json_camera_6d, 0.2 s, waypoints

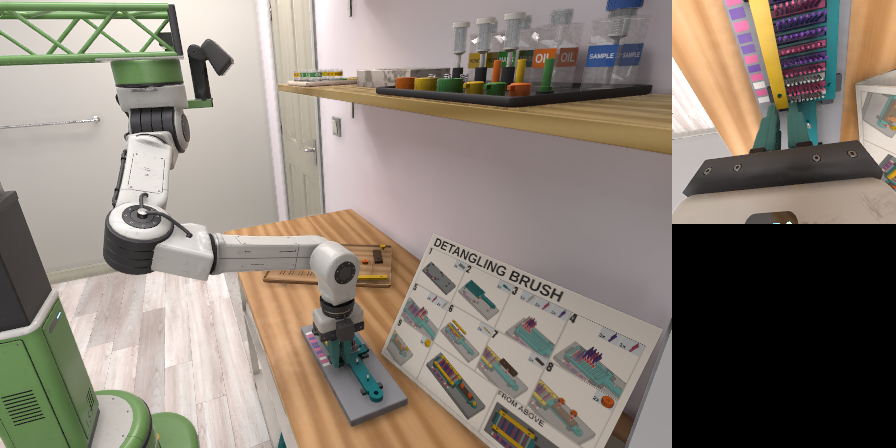R 8 285 815, 4 92 38, 92 -18 34, 15. Base. Camera 620, -4 -92 -38
{"arm": {"position": [0.008, 0.285, 0.815], "rotation": [-0.388, -0.340, 0.857, 0.921, -0.184, 0.344], "gripper": 0.015}, "base": [0.000, 0.000, 0.000]}

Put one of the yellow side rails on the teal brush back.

{"arm": {"position": [0.009, 0.286, 0.816], "rotation": [-0.389, -0.339, 0.857, 0.920, -0.185, 0.344], "gripper": 0.030}, "base": [0.000, 0.000, 0.000]}
